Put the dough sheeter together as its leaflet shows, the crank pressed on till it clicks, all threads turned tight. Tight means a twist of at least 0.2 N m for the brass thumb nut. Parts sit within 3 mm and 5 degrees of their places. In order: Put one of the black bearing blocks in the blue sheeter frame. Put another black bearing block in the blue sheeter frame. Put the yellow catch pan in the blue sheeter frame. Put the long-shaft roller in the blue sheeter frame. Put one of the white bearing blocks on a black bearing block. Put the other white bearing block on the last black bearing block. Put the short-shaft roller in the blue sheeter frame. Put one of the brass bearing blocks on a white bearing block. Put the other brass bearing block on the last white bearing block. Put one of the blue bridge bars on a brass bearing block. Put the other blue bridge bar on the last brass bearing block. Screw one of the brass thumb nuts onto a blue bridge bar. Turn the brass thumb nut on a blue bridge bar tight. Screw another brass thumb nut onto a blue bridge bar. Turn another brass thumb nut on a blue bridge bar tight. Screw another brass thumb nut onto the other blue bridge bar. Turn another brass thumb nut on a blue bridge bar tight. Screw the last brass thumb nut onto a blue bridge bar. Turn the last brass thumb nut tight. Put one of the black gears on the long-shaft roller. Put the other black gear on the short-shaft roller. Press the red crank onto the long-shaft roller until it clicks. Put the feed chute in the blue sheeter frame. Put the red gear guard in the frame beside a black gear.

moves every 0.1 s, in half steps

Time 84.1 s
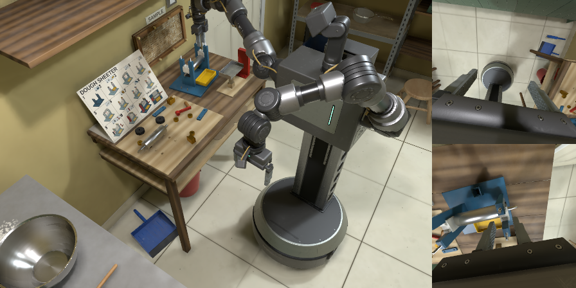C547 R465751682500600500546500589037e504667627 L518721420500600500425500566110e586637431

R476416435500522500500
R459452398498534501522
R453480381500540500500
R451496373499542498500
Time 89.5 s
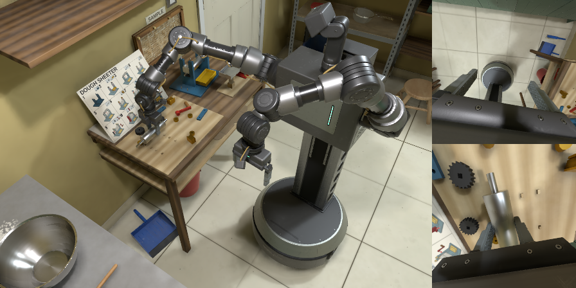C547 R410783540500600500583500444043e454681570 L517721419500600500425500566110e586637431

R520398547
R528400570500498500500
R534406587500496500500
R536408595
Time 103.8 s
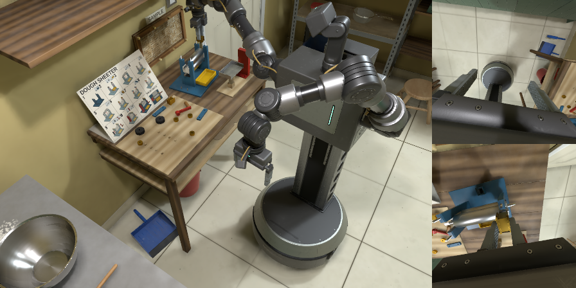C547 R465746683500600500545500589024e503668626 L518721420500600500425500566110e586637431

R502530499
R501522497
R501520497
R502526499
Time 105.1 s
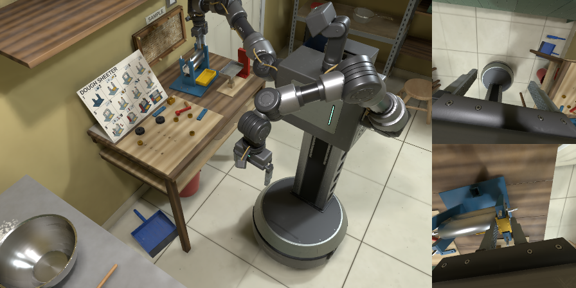C547 R465758683500600500545500589035e504674630 L518721420500600500425500566110e586637431

hold
R502496499
R500472500
R497444495500498500500
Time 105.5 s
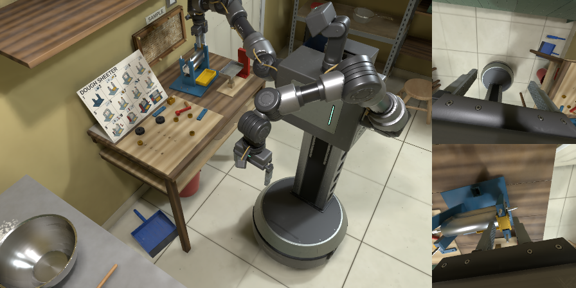C547 R465754683500600500545500589037e504673629 L518721420500600500425500566110e586637431

R484424470500484500500
R469424439500468500504
R452452409500452500500
R441482388500442500500
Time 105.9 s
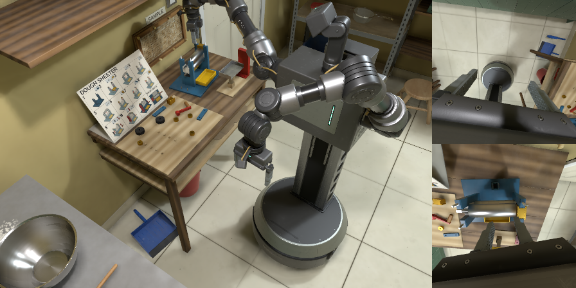C547 R457742668500600501520499598041e504660622 L518721419500600500425500566110e586637431

R433500379498436501500
R434506381498436501500
R434518381497436499500
R437528381500436500500
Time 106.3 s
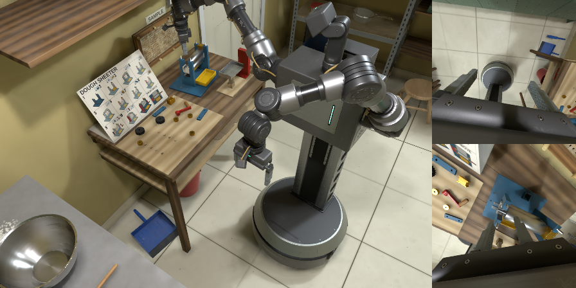C547 R444744643500600500474500597041e501652615 L518721420500600500425500566110e586637431

R439544387498440501500
R441560391498442501500
R444576400498446501500
R449584407500450500500
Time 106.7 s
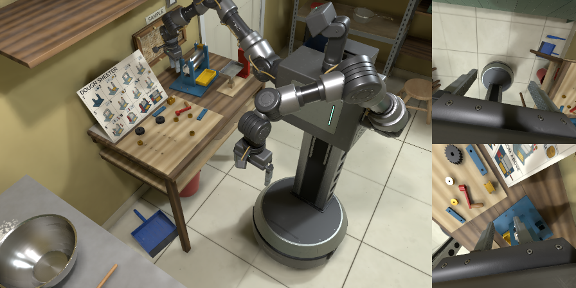C547 R431758621500600500437500578041e490655609 L518721419500600500425500566110e586637431

R454590416500456500500
R461588427498462501500e446560489
R471574443498470501500
R479552463498480501500
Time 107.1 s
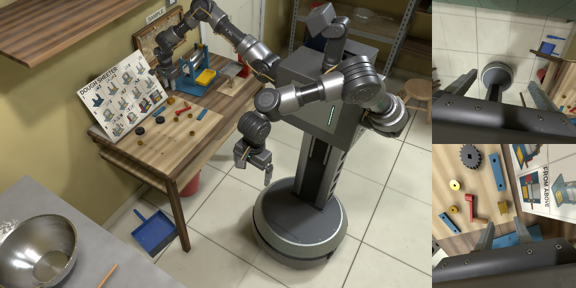C547 R424774607500600500420500559041e478666605 L518721419500600500425500566110e586637431

R489526483
R498508494501496502500
R502500499
R502498499500500500500
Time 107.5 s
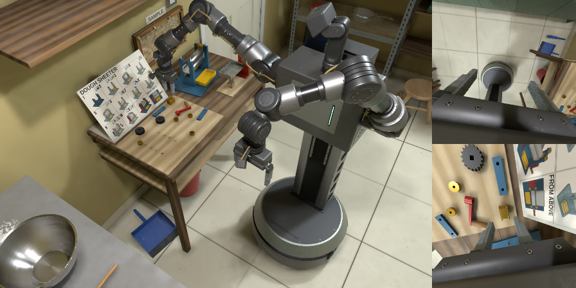C547 R423777606500600500418500557041e476669605 L518721419500600500425500566110e586637431

R500500500
hold
R500510500
R500528500
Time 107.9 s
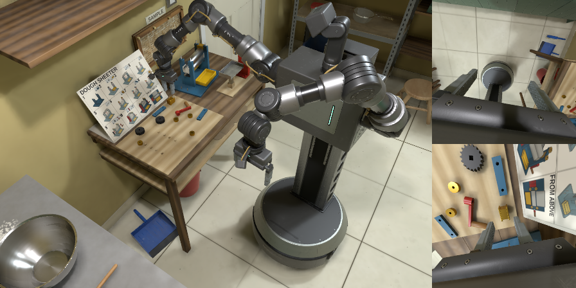C547 R423778605500600500418500557041e476670605 L518721419500600500425500566110e586637431

R500544500500502500500
R500550500
R500550500
R500546500500502500500
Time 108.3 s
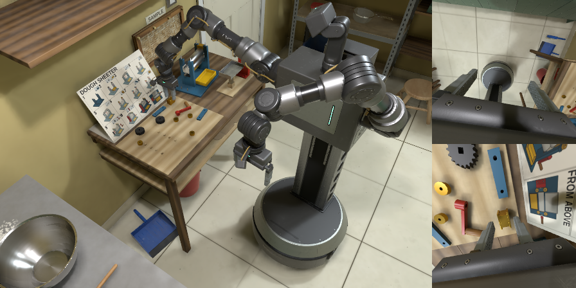C547 R423789606500600500418500558041e473677606 L518721420500600500425500566110e586637431

R500534500
hold
hold
hold
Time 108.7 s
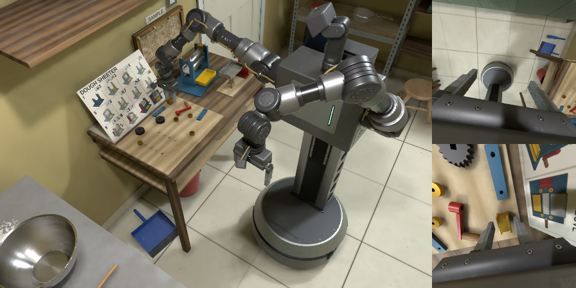C547 R423792606500600500419500558041e472680606 L518721419500600500425500566110e586637431

R500500500500500500460
R500500500
hold
hold
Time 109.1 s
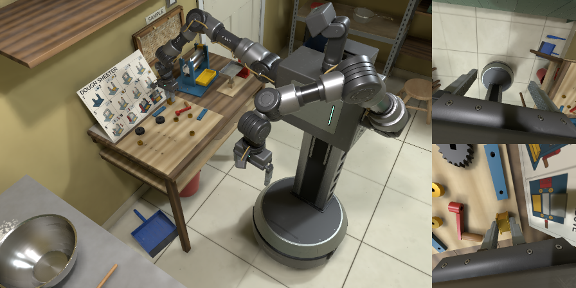C547 R423792606500600500419500558024e472680606 L518721420500600500425500566110e586637431

hold
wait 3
R500472500
R501444502500502500500
R505418508500508500500
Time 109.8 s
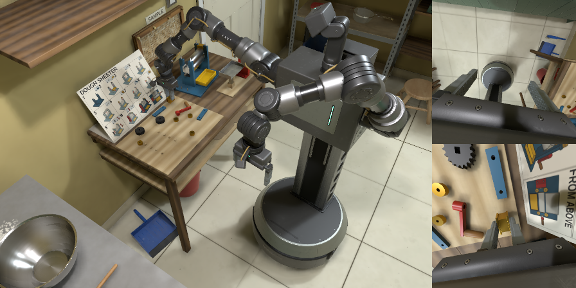C547 R423787606500600500419500559024e473676606 L517721420500600500425500566110e586637431

R513410518500520500500
R522402536500538500500
R533404552500554500500
R538406564500564500500
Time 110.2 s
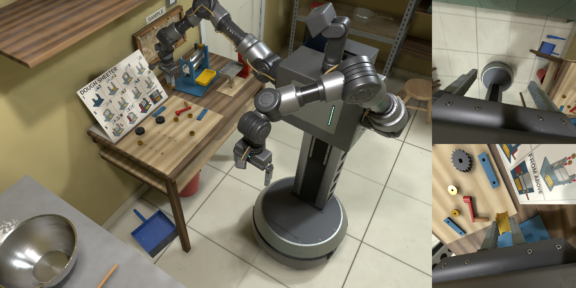C547 R427768613500600500436500577024e482663608 L518721419500600500425500566110e586637431

R540410567500568500500
R540416567500570500500
R539422565500568500500
R538434564500568500500
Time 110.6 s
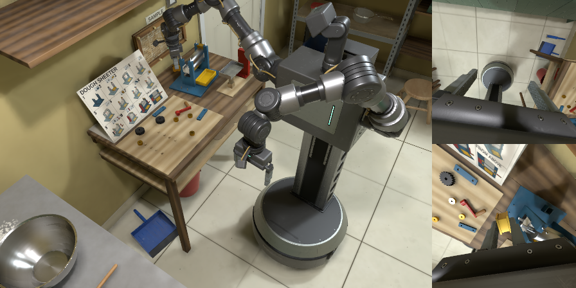C547 R435750627500600499481501598024e494655612 L518721419500600500425500566110e586637431

R539444565502568499500
R538458564502566499500
R536468560500564500500
R531484549500552500500
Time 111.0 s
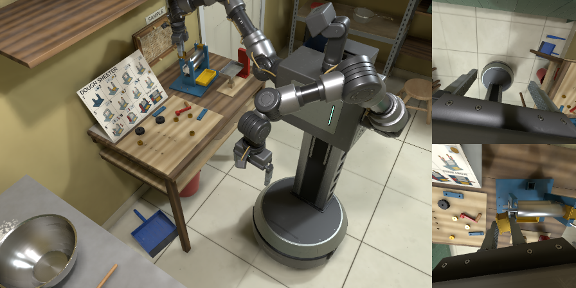C547 R443741640500600500530501596024e502653615 L518721420500600500425500566110e586637431

R522492536500536500500
R512496519502518499500
R503498505502506499500
hold
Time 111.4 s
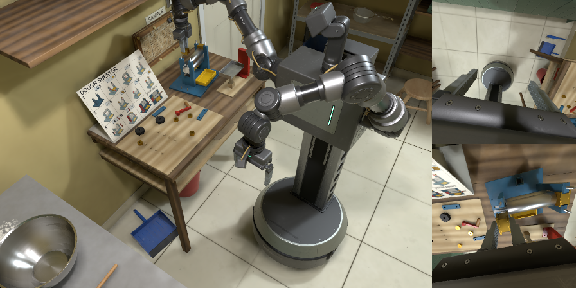C547 R446740645500600500546500589024e503654617 L518721420500600500425500566110e586637431

hold
hold
R500520500
R497540499497500499500
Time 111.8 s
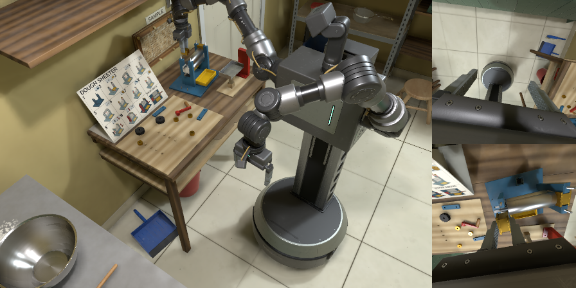C547 R446742645500600500545500589024e503655617 L518721419500600500425500566110e586637431

R496542498
R497532499
R502524499
R503520498
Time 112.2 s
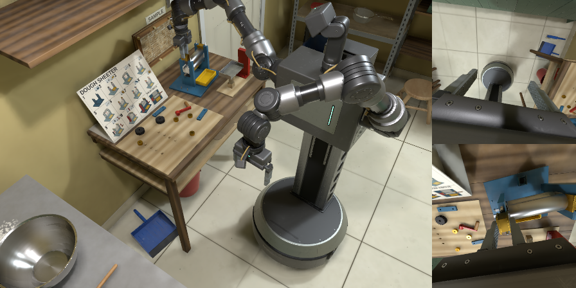C547 R445750645501600499545501589024e501659620 L517721420500600500425500566110e586637431

R502526499
R500536500
R499534498
R499524498e499520513
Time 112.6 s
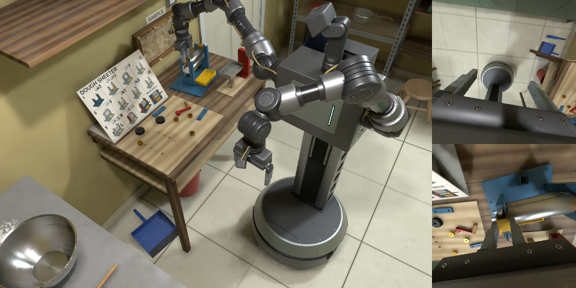C547 R445756645501600499546501589024e501663622 L518721420500600500425500566110e586637431

R499510498e501512509
hold
hold
hold
R499498498500500500513
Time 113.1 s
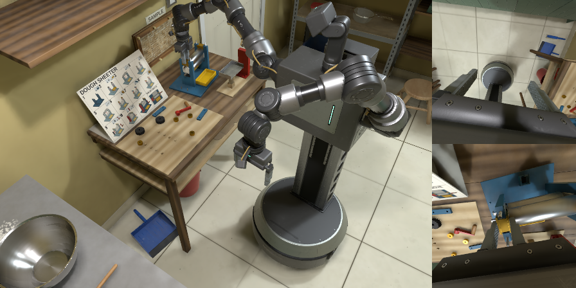C547 R445758645500600499546501589024e501664623 L518721420500600500425500566110e586637431

hold
hold
hold
R502500499
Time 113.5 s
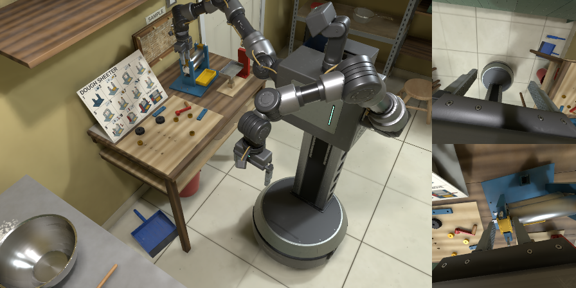C547 R445758645500600499546501589037e501664623 L518721419500600500425500566110e586637431

hold
R501486502
R501460502
R494444490500492500500
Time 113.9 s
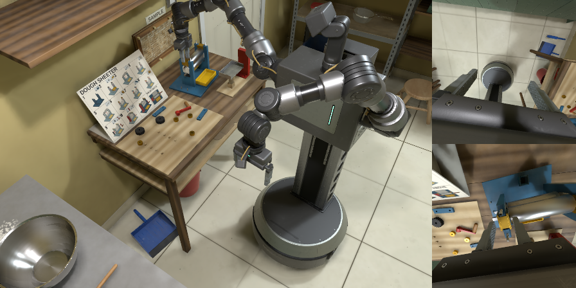C547 R445753645500600499545501589037e501662622 L518721420500600500425500566110e586637431

R481444467500478500500
R464474442500460500500
R449520423500446500500
R440556412500438500500
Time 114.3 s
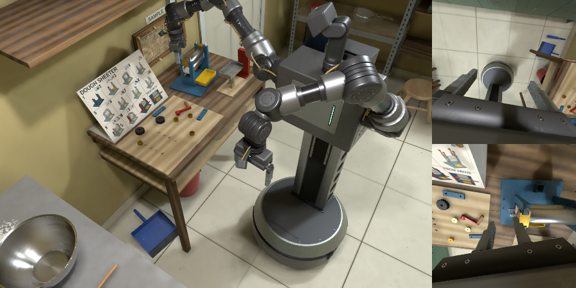C547 R437751632501600500515500599037e496658616 L518721419500600500425500566110e586637431

R438568409500434500500
R439566411500434500500
R440564408499436503500
R442562409499436503500
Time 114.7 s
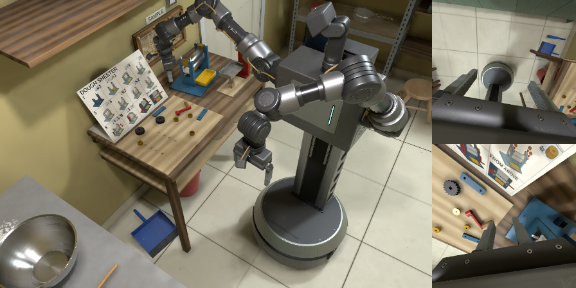C547 R424765612500600500468500595037e483664609 L518721419500600500425500566110e586637431

R441562410499436503500
R439562411500436500500
R441560414500438500500
R451552427500448500500
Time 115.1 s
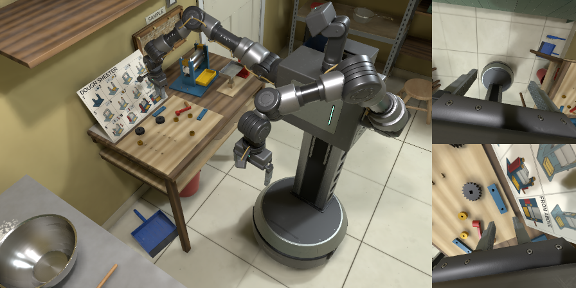C547 R412778594501600500429500571037e468674598 L518721419500600500425500566110e586637431

R465538444499462503500
R479520466499476503500
R491506486
hold
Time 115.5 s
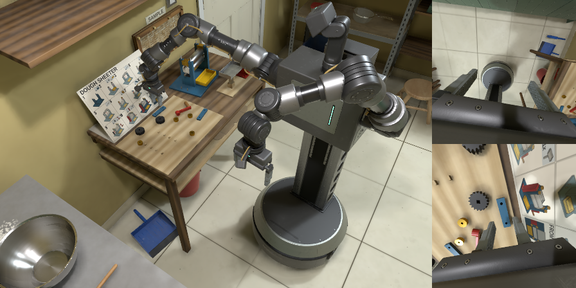C547 R408782588500600500420500559037e463678591 L518721419500600500425500566110e586637431

hold
hold
R500518500
R500538500
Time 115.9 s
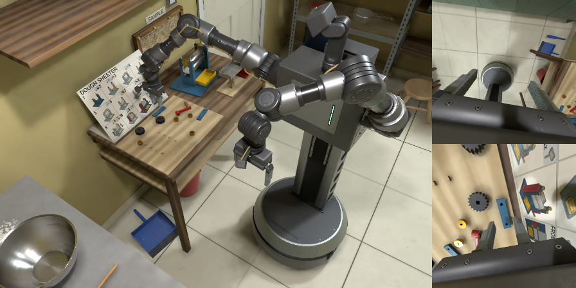C547 R408785588500600500420500560037e463679591 L518721419500600500425500566110e586637431

R501550502
R499550503
R500548500
R502540499
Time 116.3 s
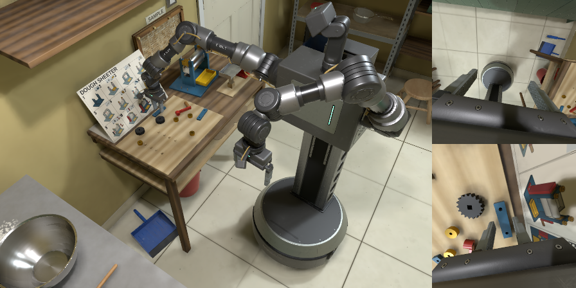C547 R408795589500600500420500560037e460686591 L518721420500600500425500566110e586637431

R500522500
R501508502
hold
R500500500500500500463
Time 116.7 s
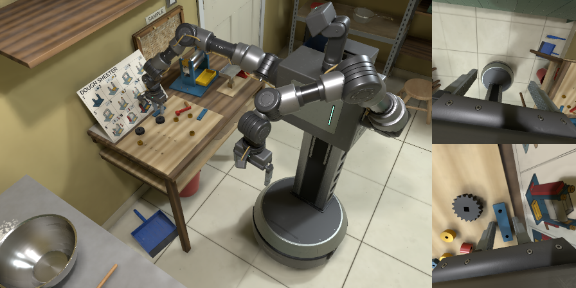C547 R408797589500600500420500560037e460688591 L518721419500600500425500566110e586637431

hold
R500498500
hold
hold
hold
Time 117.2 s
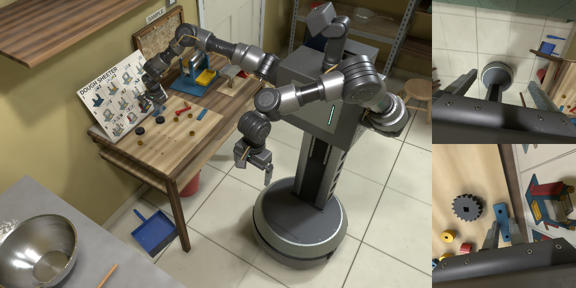C547 R408797589500600500420500560021e460688591 L518721420500600500425500566110e586637431

hold
hold
R502470499
R501440502500502500500
R506416510500508500500
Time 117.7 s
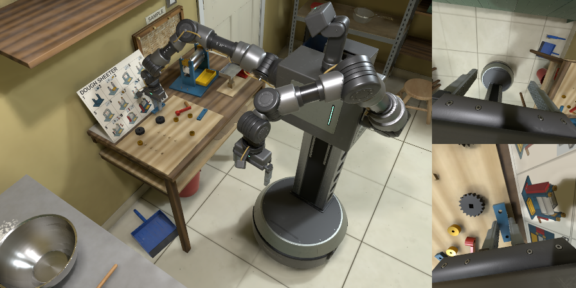C547 R408790589500600500421500561021e461684591 L517721420500600500425500566110e586637431

R520410525500518500500
R535406549500536500500
R549406571500552500500
R559408586499560498500
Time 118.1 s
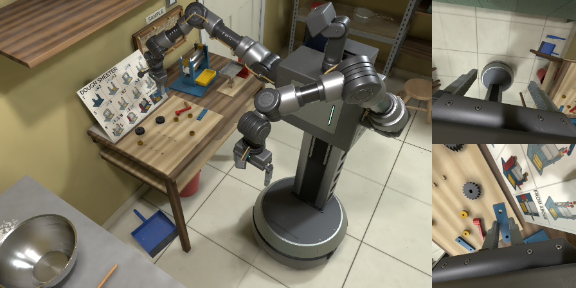C547 R415770600499600500441500581021e471671600 L518721419500600500425500566110e586637431

R562412591499564498500
R562414591502566499500
R563418593502568499500
R565426596502570499500
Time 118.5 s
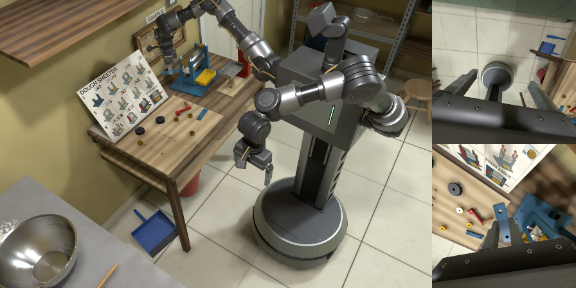C547 R428753620500600500485500599021e487660610 L518721419500600500425500566110e586637431

R566434598499570498500
R566450598499570498500
R563464593500566500500
R552480576502554499500
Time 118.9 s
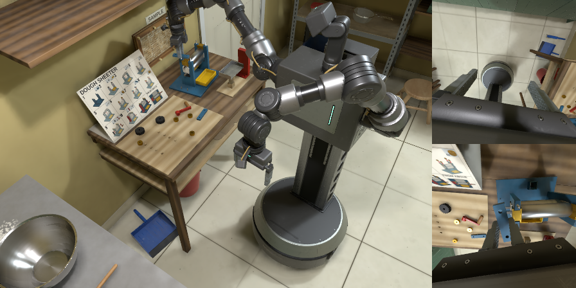C547 R442744640499600499534501594021e500656617 L518721420500600500425500566110e586637431

R538490552502538499500
R519498526502522499500
R505498508
hold
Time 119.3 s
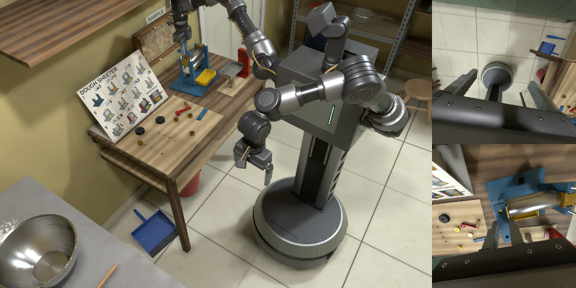C547 R445743645500600500546500589021e503657619 L518721420500600500425500566110e586637431

hold
hold
R500514500
R500528500
R500532500499500498500
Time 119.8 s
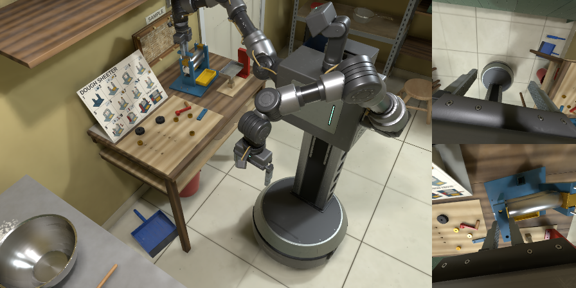C547 R445746645500600500546500589021e503658620 L518721419500600500425500566110e586637431

R500526500
R500522500
R500520500
R502520499
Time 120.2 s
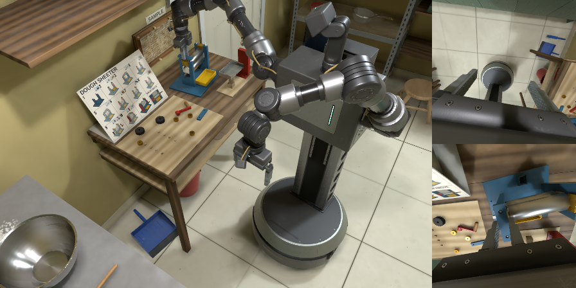C547 R445752645501600499546500589021e501661622 L518721420500600500425500566110e586637431

R502520499
R500512500
hold
hold
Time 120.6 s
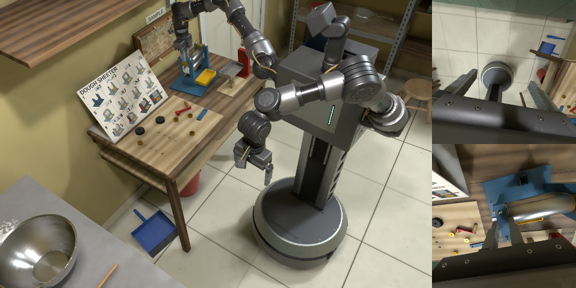C547 R445755645501600500546500589021e501663622 L518721420500600500425500566110e586637431

R502500499500500500513
hold
hold
hold
R500494500
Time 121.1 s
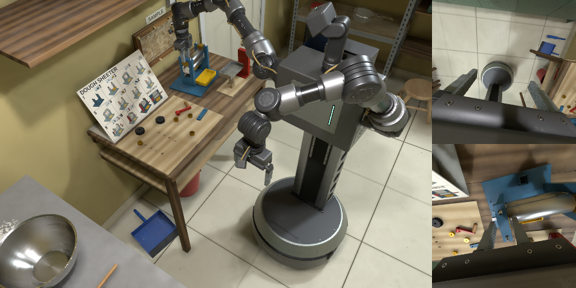C547 R445755645501600499546500589034e501663622 L518721420500600500425500566110e586637431

R500470500
R503446493500504500500
R513438464500524500500
R522450430500546500504
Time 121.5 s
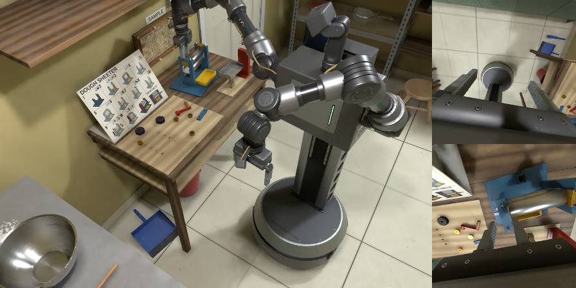C547 R446746642501600499552500585034e504658620 L518721420500600500425500566110e586637431

R530484408500560500500
R534520400500568500500
R533548399500570500500
R530564398500570500500
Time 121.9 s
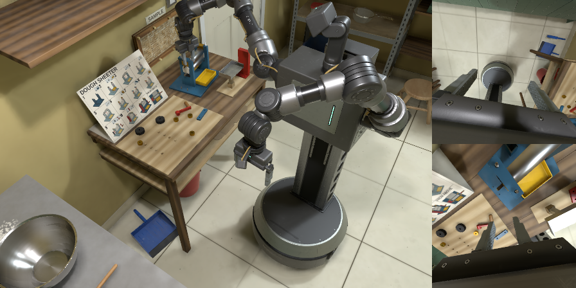C547 R453748622500600500585500553038e512659626 L518721419500600500425500566110e586637431

R530574398500568500500
R532578397498570501500
R532580397498570501500
R533580399499568498500
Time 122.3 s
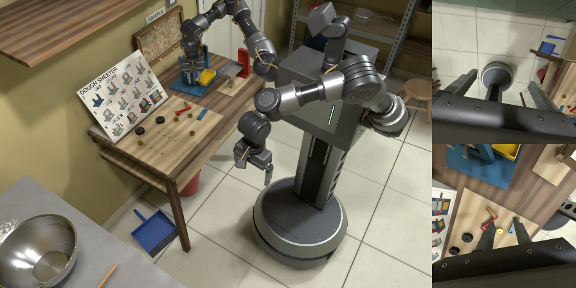C547 R459764601499600500600501505038e508671630 L518721419500600500425500566110e586637431

R533582402499566498500
R530578408500564500500
R523560428498550501500
R517540452498534501500
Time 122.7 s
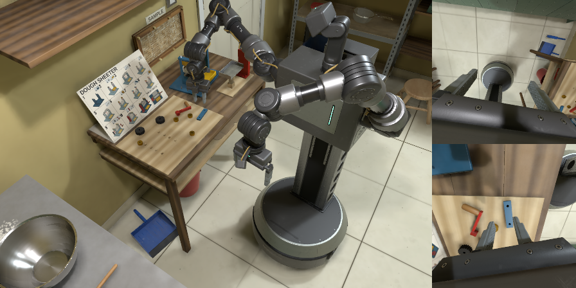C547 R465779583500600500593500463038e495681627 L518721419500600500425500566110e586637431

R510520475500518500500
hold
hold
hold
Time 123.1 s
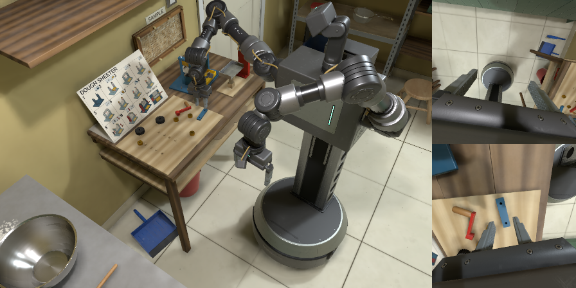C547 R466782579500600500590500456038e492683626 L518721419500600500425500566110e586637431

hold
R500520500
R498540501
R498550501
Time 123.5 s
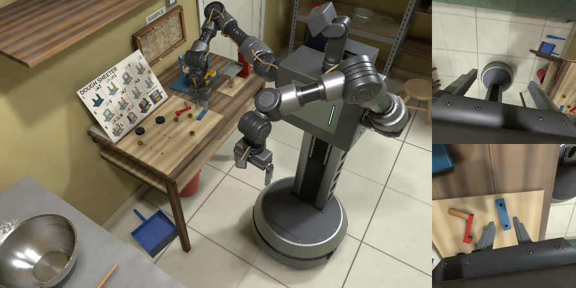C547 R466787579500600500590500456038e490685625 L518721419500600500425500566110e586637431

R498552501500498500500
R500548500
R502540499
R500522500
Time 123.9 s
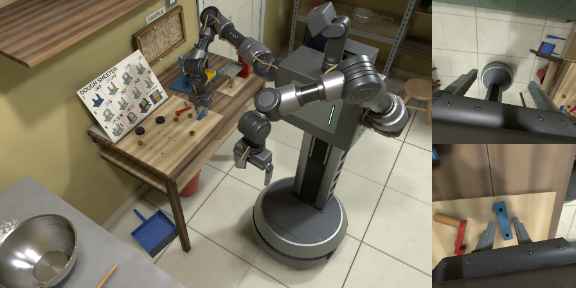C547 R466797579500600500590500456038e486689623 L518721419500600500425500566110e586637431

R500508500
hold
R502500499500500500462
hold
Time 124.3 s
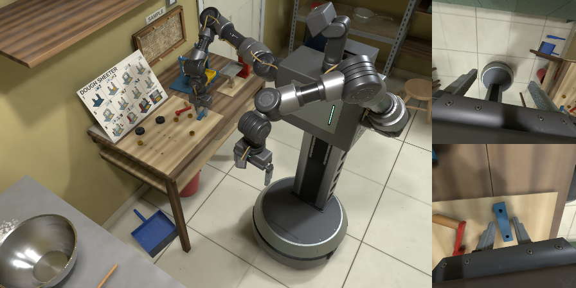C547 R466797579500600500590500456030e486690623 L518721419500600500425500566110e586637431

hold
hold
hold
hold
R500474500e513494509
